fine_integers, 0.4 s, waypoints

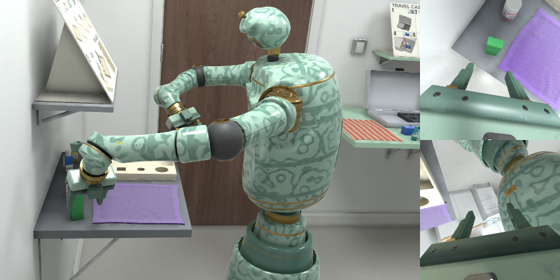R 322 -45 113, -61 50 -62, -75 -62 24, 69. L 595 402 84, 27 -41 -87, -84 -54 -1, 68. Base. Camera 298 1506 679, -1 -94 -34, -100 -2 8
32173,-4493,11343,-23606,12812,12798,6900,59516,40186,8411,24805,-13584,6600,6800,0,0,0

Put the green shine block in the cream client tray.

29714,-3317,10879,-20725,15148,15470,6100,60153,39676,5825,23944,-13664,7501,6800,8,14,4
